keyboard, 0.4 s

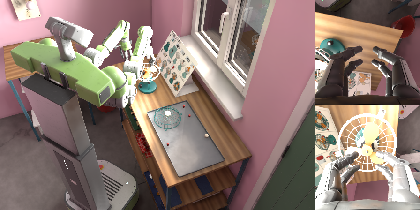R -77 1281 1556, 0 100 0, -97 0 -23, 40, tips 18 -28 146, 18 28 146, -18 28 147, -18 -27 146. L -223 1315 1673, 0 100 0, -51 0 86, 23, tips 18 19 146, 18 -20 147, -18 -20 146, -18 19 146. Base. Camera 1486, 0 74 68, 100 0 0

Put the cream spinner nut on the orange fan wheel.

R> d5 r4 s8 q1 x2 thumb 0 1 0 index 0 -3 0 middle 0 -3 0 ring 0 3 0
